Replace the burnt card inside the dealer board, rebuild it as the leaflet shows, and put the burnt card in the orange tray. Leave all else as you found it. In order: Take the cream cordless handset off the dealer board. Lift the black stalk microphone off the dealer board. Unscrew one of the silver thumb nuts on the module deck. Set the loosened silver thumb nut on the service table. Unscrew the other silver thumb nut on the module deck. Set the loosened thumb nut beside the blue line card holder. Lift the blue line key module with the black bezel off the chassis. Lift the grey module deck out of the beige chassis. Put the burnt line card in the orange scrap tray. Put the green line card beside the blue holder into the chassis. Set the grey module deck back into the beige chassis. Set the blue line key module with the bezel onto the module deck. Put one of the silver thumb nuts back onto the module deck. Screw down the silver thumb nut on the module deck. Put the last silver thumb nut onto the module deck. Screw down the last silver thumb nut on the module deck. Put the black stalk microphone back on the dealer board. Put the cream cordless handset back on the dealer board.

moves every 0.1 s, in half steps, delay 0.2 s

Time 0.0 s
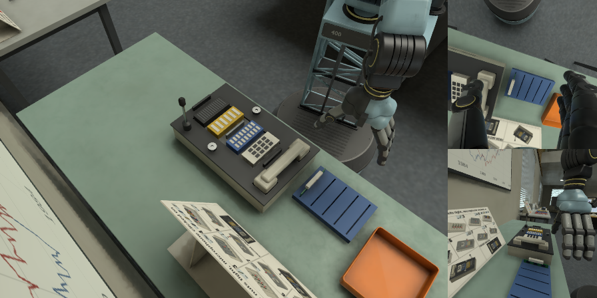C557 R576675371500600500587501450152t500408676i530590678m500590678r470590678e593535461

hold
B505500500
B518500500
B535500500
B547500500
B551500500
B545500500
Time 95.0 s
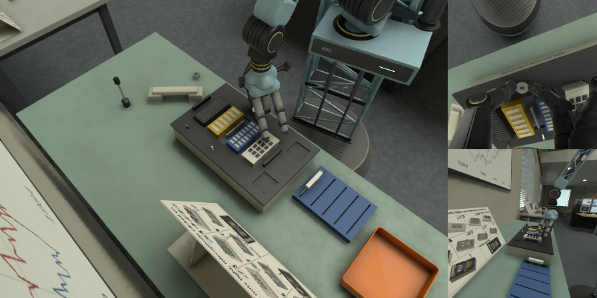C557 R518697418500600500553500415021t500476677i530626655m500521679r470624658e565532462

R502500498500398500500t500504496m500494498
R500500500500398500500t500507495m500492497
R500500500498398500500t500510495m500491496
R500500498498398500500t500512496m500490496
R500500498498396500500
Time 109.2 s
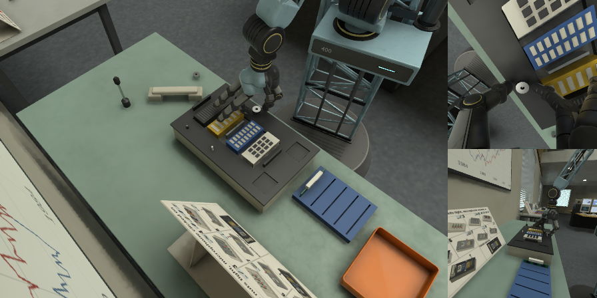C557 R518696417500600500401500489036t500470676i530625656m500529678r470625657e574533451

R500500500500602500500
R500500502500602500500
R500500502500602500500e516504478
R500500500500602500500
R500500500500602500500
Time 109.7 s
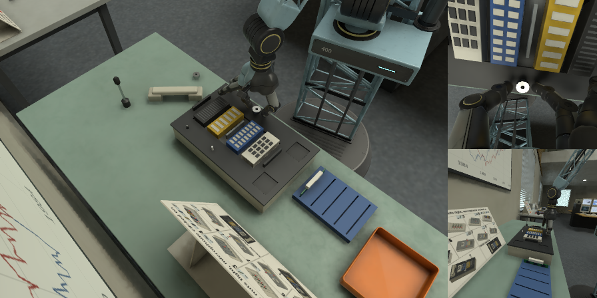C557 R518696418500600500436500577036t500470676i530625656m500529678r470625657e580534444

R500502500502602500500
R500504500502602500500
R500502500500576502500
R500500500500536502500
hold
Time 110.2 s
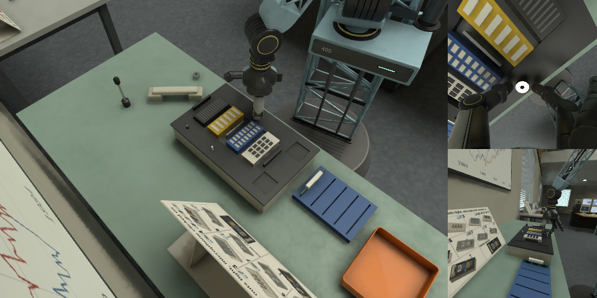C557 R518697418501600500521500598036t500470676i530625656m500529678r470625657e585536436

hold
hold
Rt500508500i500501499m500490500r500501499
hold
hold
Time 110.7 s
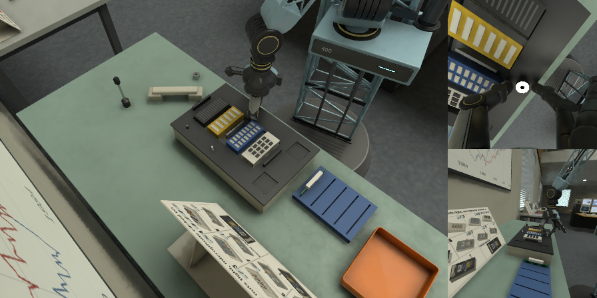C557 R518696417500600500528500596033t500471676i530625656m500527678r470625656e585536436

Rt500503500m500495499
Rt500503500m500492499
Rt500505500m500489498
Rt500506500m500487497
R500502500t500507499m500485495
Rt500508498m500483494
Rt500509496m500483493
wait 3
R500500500500460500500
R500500500500418500500
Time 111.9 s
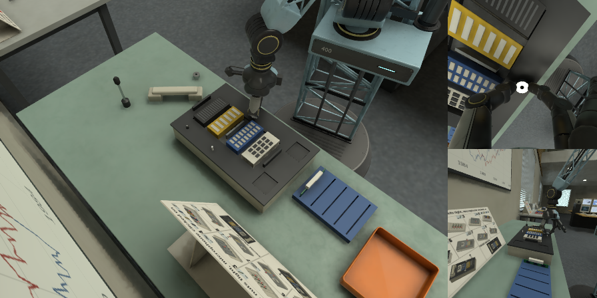C557 R518696418500600500528500596021t500476676i530626656m500520679r470626656e585536436

R500500500500396498500
R500500498500396498500
R500500498500396500500
R500500498498396500500
R500500498498396500500
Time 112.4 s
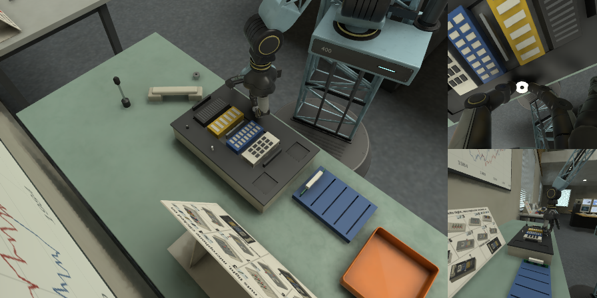C557 R518696418500600501457499590021t500477676i530626656m500520679r470626656e580534443

R500500498500396500500
R500500498500396500500
R500500498500398500500
R500500498500400498500
R502500498500402498500
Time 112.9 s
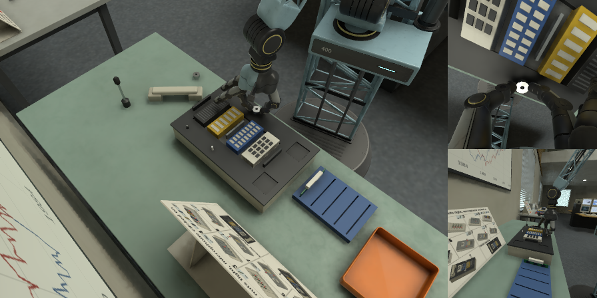C557 R517696418499600501402499521020t500477676i530626656m500520679r470626656e575533450

R502500498498402498500
R502500498498400500500
R502500498498400500500
R502500498500400500500
R502500498500402500500
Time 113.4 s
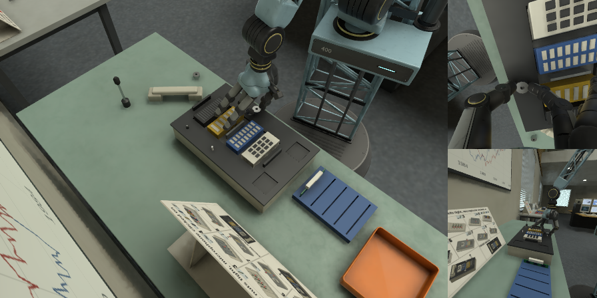C557 R517696418499600500422499438020t500476676i530626656m500520679r470626656e571532455

R502500498500402500500
R502500498500400498500t500502500m500498500
R502500498500400498500t500503500m500497499
R502500500500400500500t500505500m500496499
R502500500500402500500t500507498m500495498
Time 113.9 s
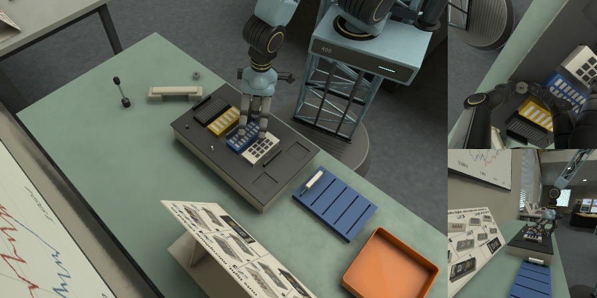C557 R517696417500600500499500400022t500475676i530626656m500520679r470626656e567532461

R502500500500402500500t500509497m500493497
R500502498500400500500t500511496m500492497
R500500498498400500500
R500500498498400500500
R502500498500400500500
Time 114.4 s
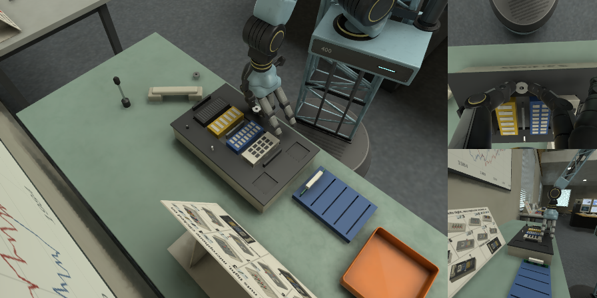C557 R518696418500600500576500435021t500476676i530626656m500520678r470626656e562533466

R502500498500398500500t500502499m500497499
R502500498500396500500t500503499m500495499
R502500500500396500500t500504498m500493498
R500500498500414500500t500506498m500491498
R500500498500454500500t500508497m500490497
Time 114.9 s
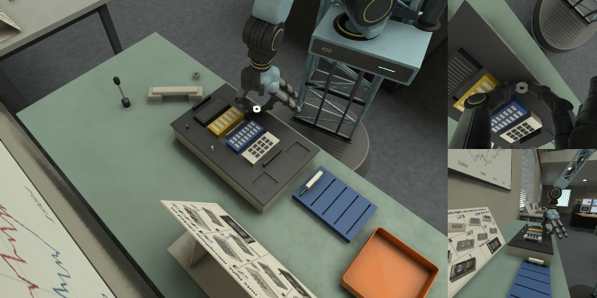C557 R518696418500600500598500520022t500475676i530626656m500521679r470626656e557534473

Rt500509497m500488497
R502500500500500500500
hold
Rt500502500m500497498
R500498500m500495496
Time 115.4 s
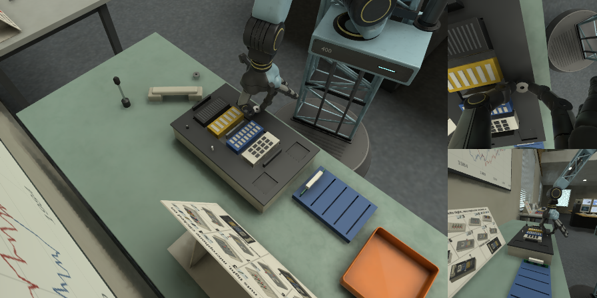C557 R518696418500600500588500548021t500476676i530626656m500520679r470626656e556534474

R500494500t500503500m500494496
R500490500t500506499m500491495
R500490500t500508499m500490496
R500490500t500509498m500489497
R500490500
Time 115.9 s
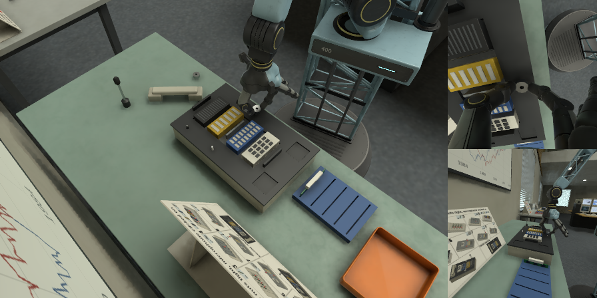C557 R518695418500600500588500548021t500475677i530626656m500520677r470626656e557533475

hold
hold
hold
R500488500
R501476496500502500500
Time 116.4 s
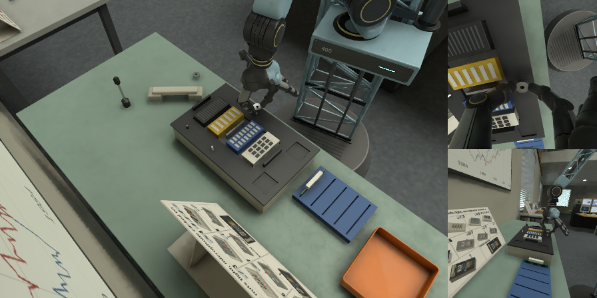C557 R518693418500600500588500548021t500476677i530626656m500521678r470626656e558533475

R505464479500508500500
R511460457500518498500
R520470424500530498500
R528486401500538500500
R530502387500542500500
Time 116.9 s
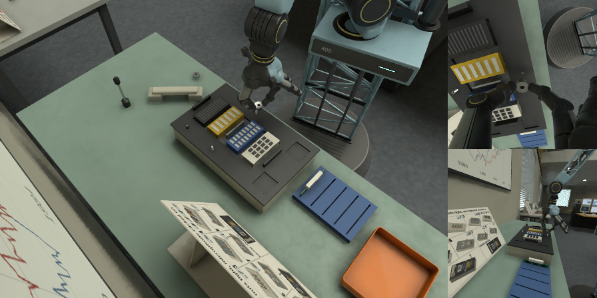C557 R519687413500600500591500542021t500476677i530626656m500521678r470626656e563531475

R530508387500544500500
R530514389498544500500
R533516386498544500500
R533516384500546500500
R534516380500548500500
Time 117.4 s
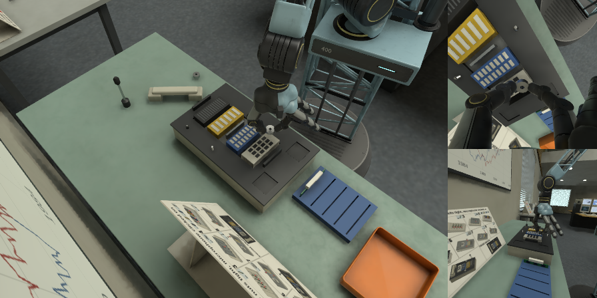C557 R526687387500600500600500507021t500476677i530626656m500521678r470626656e559535460

R534516374498548500500
R535516370498550500500
R535518370498552502500
R535524372500552502500
R534532378500548500500
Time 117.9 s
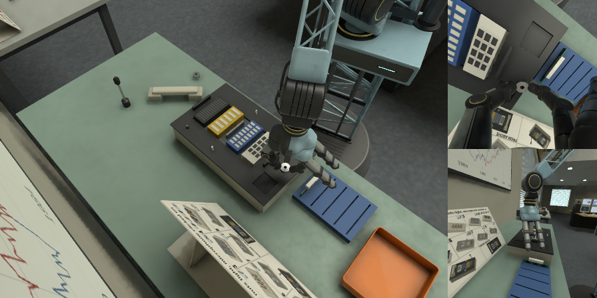C557 R535691352501600500592500461021t500476677i530626656m500521678r470626656e557547432

R529550393498540500500
R524568415498532502500
R515578448498522502500
R506576473498512502500
R499558492
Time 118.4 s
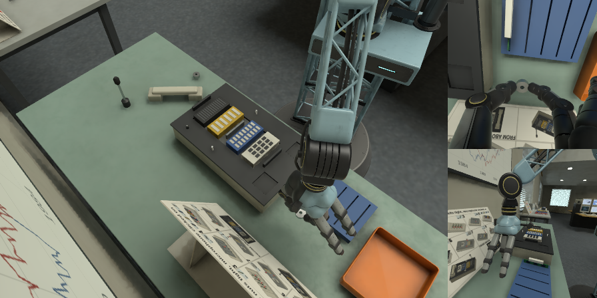C557 R542702327500600501573500432021t500477677i530626656m500521678r470626656e560558413

R500536498
R500514502
R499504504498500500500
hold
R500500500
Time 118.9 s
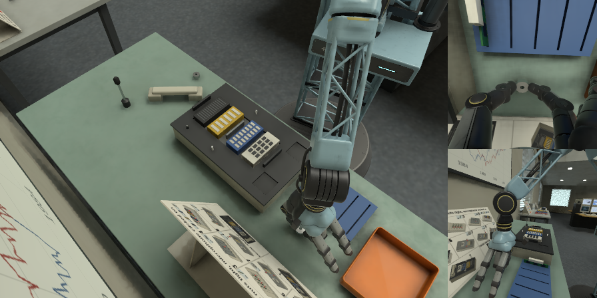C557 R543714323500600500570500428021t500477677i530626656m500521678r470626656e559566406

hold
hold
hold
hold
R500504500
R500508500
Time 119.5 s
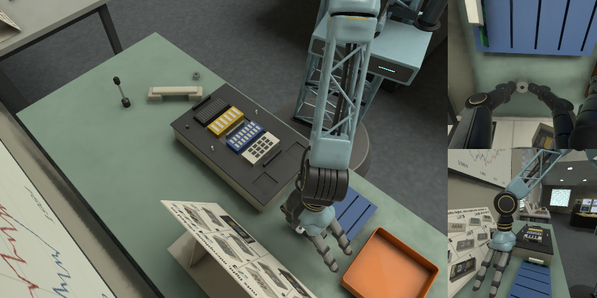C557 R543714323500600500569500428021t500477677i530626656m500521678r470626656e559566406

R500510500
R500508500
R500506500
R500508500
R500500500t500501498m500497500
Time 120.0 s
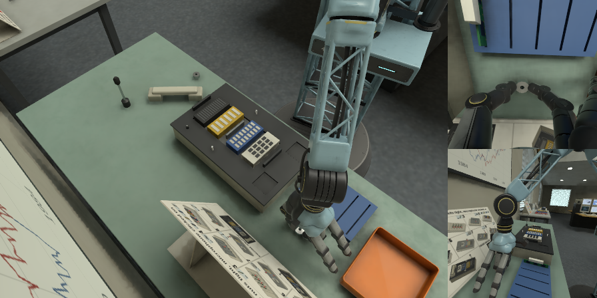C557 R543716323500600500569500428021t500477677i530626656m500521678r470626656e558567405

Rm500495500
Rt500502497m500492500
Rt500503497m500489499
Rt500505497m500488497
Rt500507498m500487495
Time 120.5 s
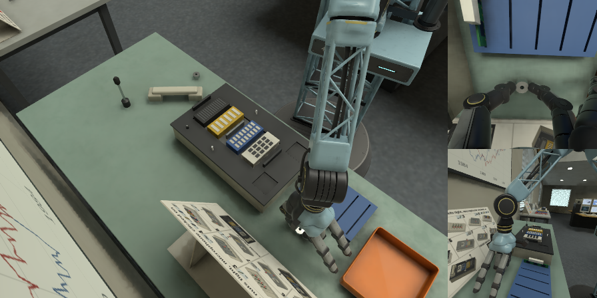C557 R543716323500600500569500428021t500475675i530626656m500520680r470626656e558567405

Rt500507499m500490495
Rt500503500m500497499
R500498500t500500499m500501501
R500496500t500499499m500501501
R500494500m500501500
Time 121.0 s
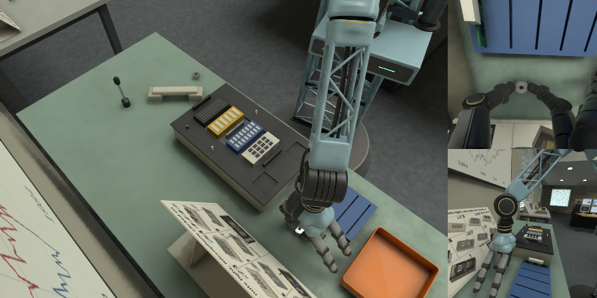C557 R543716324500600500569500428022t500474675i530626656m500520680r470626656e558567405

R500488500t500498500m500501500
R500476500t500497500m500503499
R500454500t500493500m500506499
R498432502t500490501i500499501m500511499r500499501
R494414511500506500500t500488501m500512499
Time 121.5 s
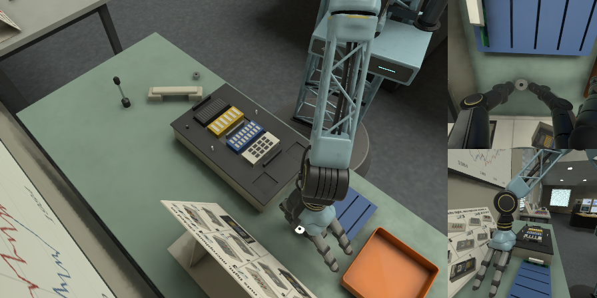C557 R543711323500600500569500428029t500471675i530626656m500523679r470626656e559564407

R486406526502516500500t500487501m500512499
R472416550502534500500t500486500m500511499
R457434576500550498500t500486500m500511500
R447462601500564498500t500487500m500511500
R439480614502574498500t500487500m500512500
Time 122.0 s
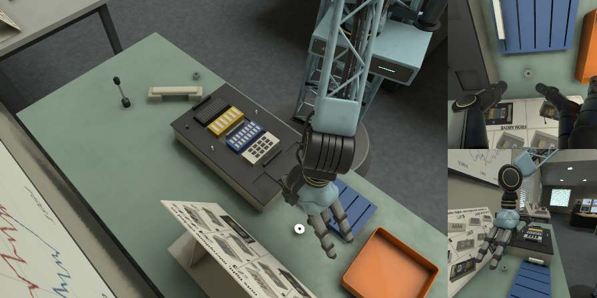C557 R539692330499600500557500418060t500455676i530625656m500539678r470625656e563554417

R439494618502578498500t500487500m500512500
R436500619502578500500t500487500m500512500
R436500623502578500500t500487500m500512500
R436500621502578500500t500488500m500512500
R437500617502576500500t500488500m500512500
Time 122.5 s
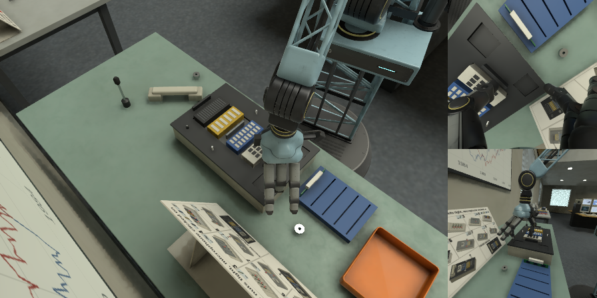C557 R523688362500600499488499401099t500435676i530625656m500558678r470625656e567541435

R442500610502572500500t500488500m500511500
R451500593502560500500t500487500m500511500
R459500577502548500500t500491500
R471500552502532500500t500497500
R483500532502520500500t500501500
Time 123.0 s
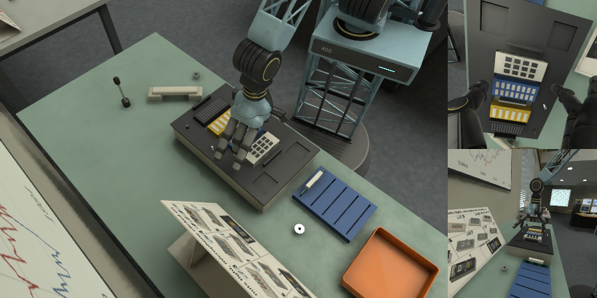C557 R509689388500600500435500424133t500418676i530625656m500575679r470625657e568537444

R494500513500510500500t500503500
Rt500503499
R500500502
Rt500501500
hold
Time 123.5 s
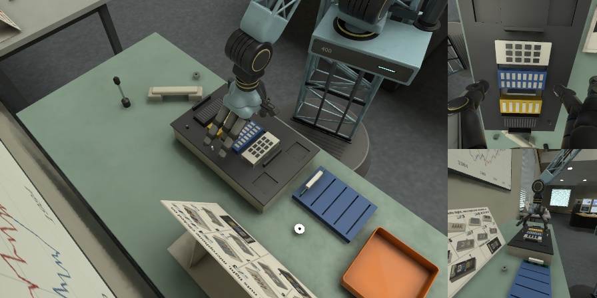C557 R507688392500600499428500431131t500421676i530625656m500576679r470625657e568537445

hold
R500508500
R500520500502498500500
R500532500
R500538500
R500534500
R500526500
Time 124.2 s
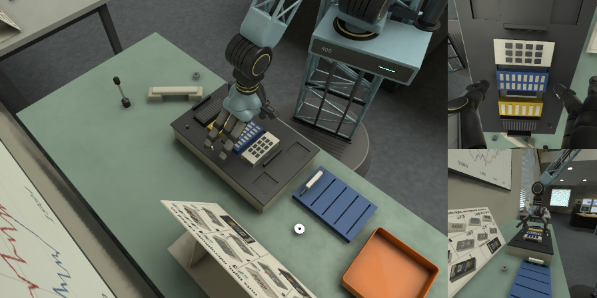C557 R507693392500600501429500430131t500421676i530625656m500576679r470625657e565539442

R500512500
hold
hold
R500500500t500501500
Rt500505500m500497500
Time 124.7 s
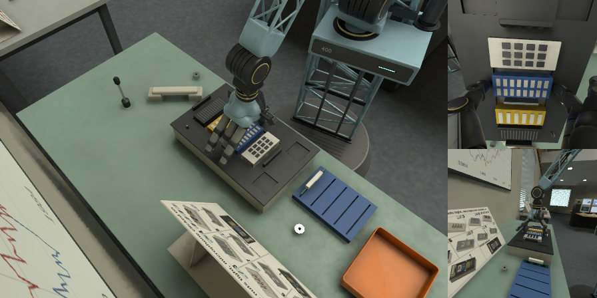C557 R507697393500600500429500430131t500421676i530625656m500576679r470625657e563540440

hold
Rm500497500
Rt500502500m500497500
Rt500502500m500497500
Rm500496500
Rt500503500
Rm500496500
Rt500498500m500496500
Rt500504501i500499501m500491501r500499501
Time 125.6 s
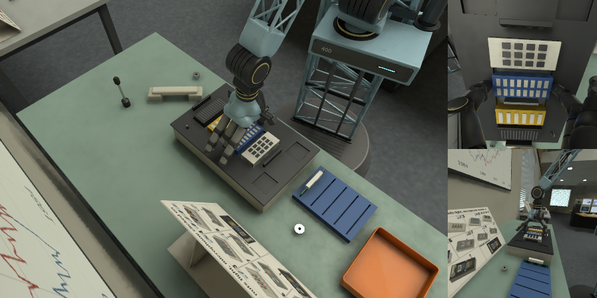C557 R507697393500600500429500430118t500428676i530625656m500570678r470625657e563540440

Rt500519501i500494505m500470500r500495504
Rt500535499i500493506m500451495r500493506
Rt500538498i500493506m500445492r500493506
Rt500539498i500492506m500443491r500492506
Ri500492506r500492506
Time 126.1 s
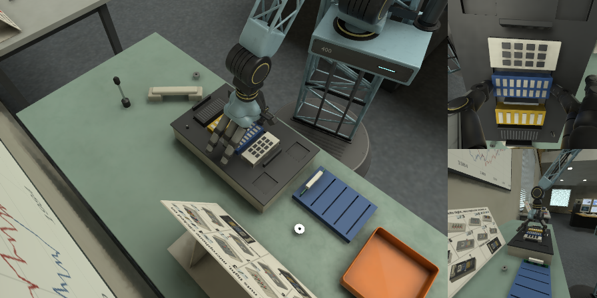C557 R507698393500600500429500430113t500430676i530619662m500566679r470619662e563540440

Ri500492506r500492506
Ri500492505r500492505
Ri500492505r500492505
Ri500492505r500492505
Ri500492505r500492504
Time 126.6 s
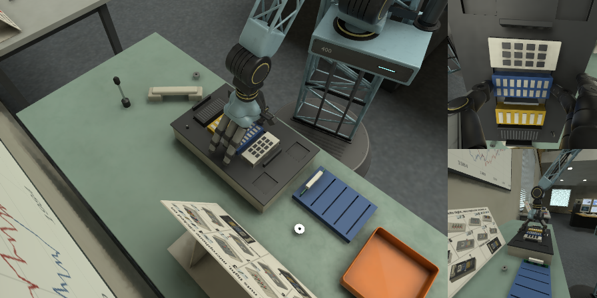C557 R507697393500600501429500430113t500430676i530607670m500566679r470607670e563540440

hold
hold
R500492500i500499500r500495502
R500480500
R500462500
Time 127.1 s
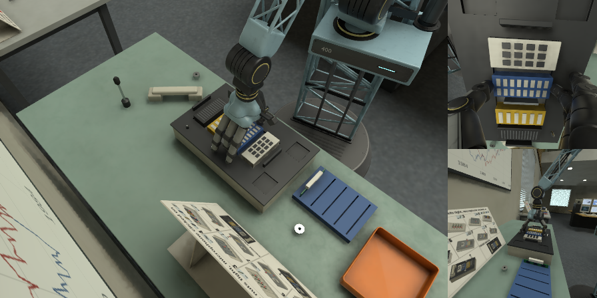C557 R507697392500600501429500430113t500431676i530599675m500567679r470599674e563540440

R500444500i500497501r500498501
R500432500
R498428500
R492430499i500498501
R483434495
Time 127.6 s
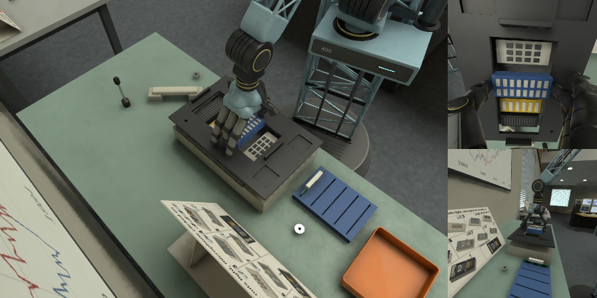C557 R507684392500600500429500430113t500430676i530596676m500566679r470595676e569535447

R459436489
R436434482
R415432476
R405432475
R399432474
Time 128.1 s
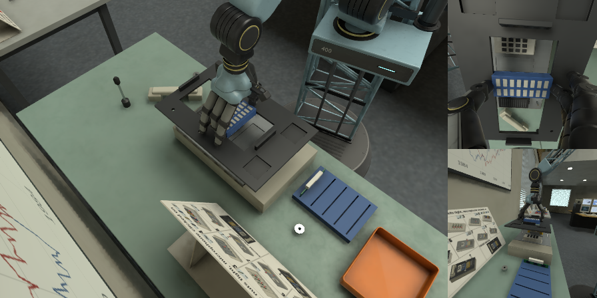C557 R495668389500600500429500430113t500430676i530595676m500566679r470595676e569535449

R395436473500500500500
R393436473
R395436473
R395434473
R397434471
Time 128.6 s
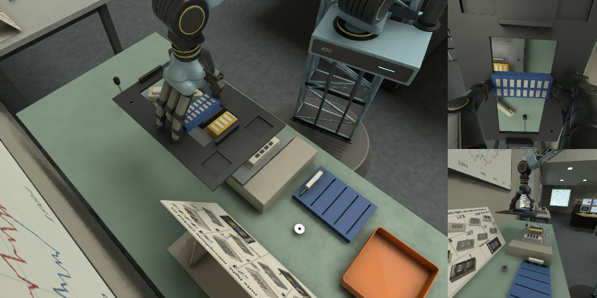C557 R469652382501600501429501430113t500430676i530595676m500566679r470595676e557542443

R395436471
R397438471
R399446476
R405456477
R416480478
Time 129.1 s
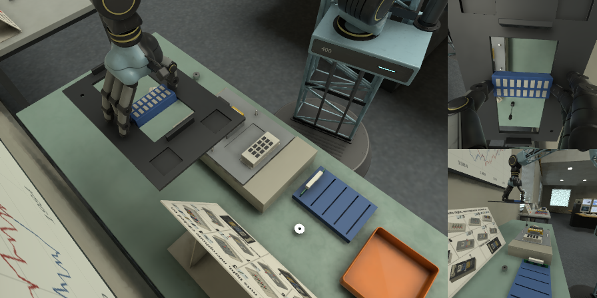C557 R443636375501600501429501430113t500430676i530595676m500566679r470595676e539556436

R432506481
R454538486
R471562493
R488580496
R498588498
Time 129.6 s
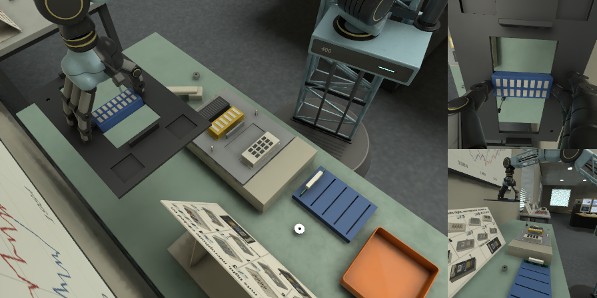C557 R427641371501600501429501430113t500430676i530595676m500566679r470595676e525571430

R502592500
R502594500
R502592500
R502592500
R502590500
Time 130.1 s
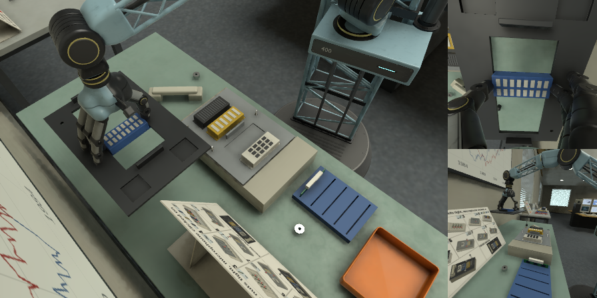C557 R426665371500600501429501430113t500430676i530595676m500566679r470595676e524575428

R502592500
R500592500
R502592500
R502592500
R502588500
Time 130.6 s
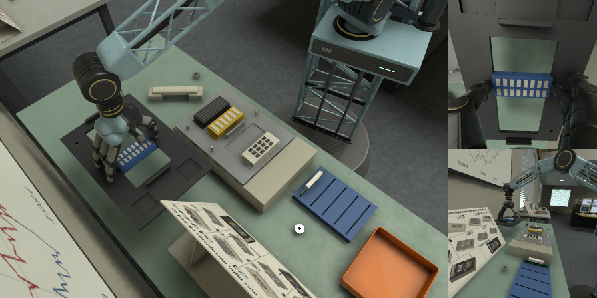C557 R426690371500600501429501430113t500430676i530595676m500566679r470595676e520582426

R500578500
R500564502
R502542500
R502524500
R502508500
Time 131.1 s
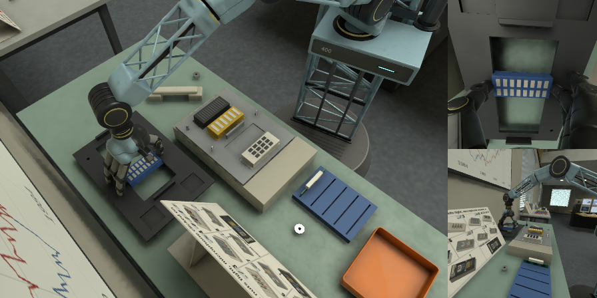C557 R426709371500600501429501430113t500430676i530595676m500566679r470595676e516590423

hold
hold
R500494500
hold
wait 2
R500498500
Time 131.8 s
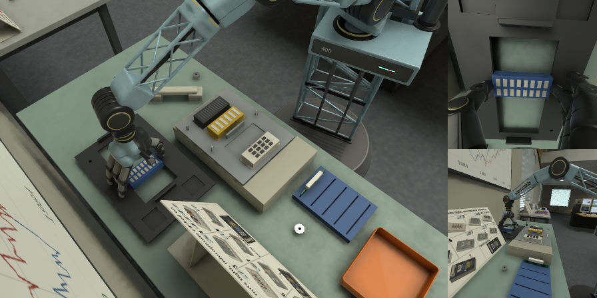C557 R427710371500600501429500430113t500430676i530595676m500566679r470595676e516590423

R500502500502500502500
R500506500
R502508500501500504500
R502508500
R502506500
R500504500
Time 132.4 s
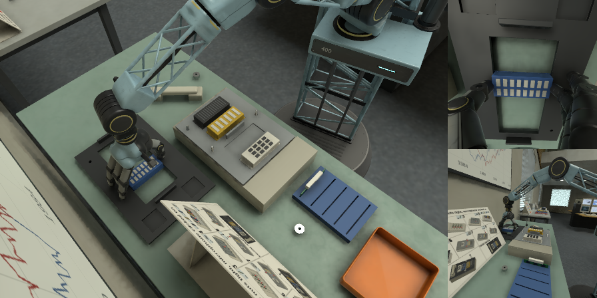C557 R427713371498600502429500430113t500430676i530595676m500566679r470595676e517591422

R500504502
R500496500
hold
hold
hold
hold
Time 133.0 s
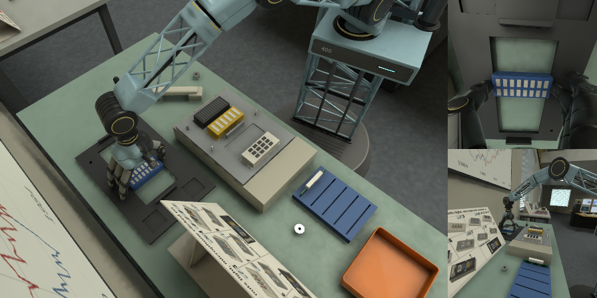C557 R426713371498600502429499430113t500430676i530595676m500567679r470595676e516591422

hold
R502500500t500527500m500459497
Rt500508501m500488501
Rt500499500m500500501
Rm500501500
Rt500499500
Rm500499500
R500496500t500498500m500501500
R500488502t500498501
R500476502
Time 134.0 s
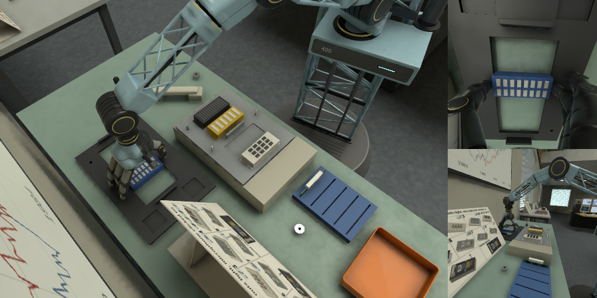C557 R427713371498600502429499430118t500428676i530595676m500569678r470595676e516591422

R502454502t500500501
R508434503t500501500i500507497m500502500r500507497
R525420508t500500499i500517491m500504500r500516491
R546418517502500502500t500498499i500520488r500517491
R574430528506500503500i500519486r500516490
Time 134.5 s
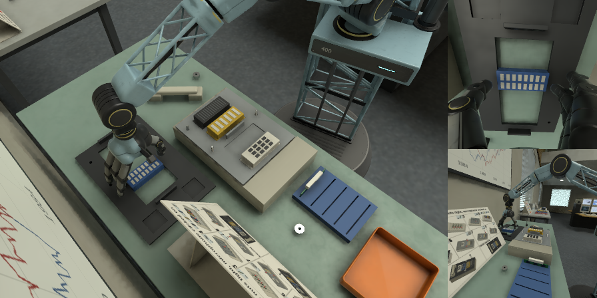C557 R428703372497600501429499430121t500426677i530598675m500571679r470598675e520583424

R598450536507500505500t500497500i500513491r500515489
R613472542507500505500t500498500i500510492r500511491
R620484546508500503500r500508493
R622492548510500504500
R622494546510500504500r500502498
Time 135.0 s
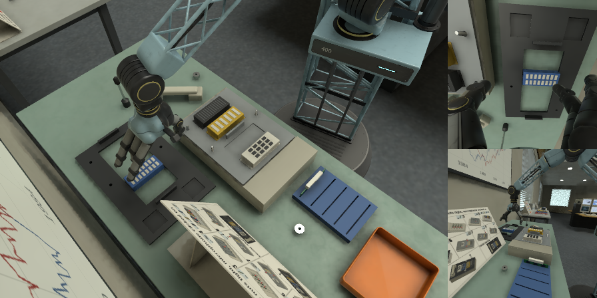C557 R446690379493600504429498430127t500423676i530621660m500574679r470620661e536563427

R624496546509500506500i500501499
R622494548507502505500
R620496546508502503500
R611496542510500504500
R594500535
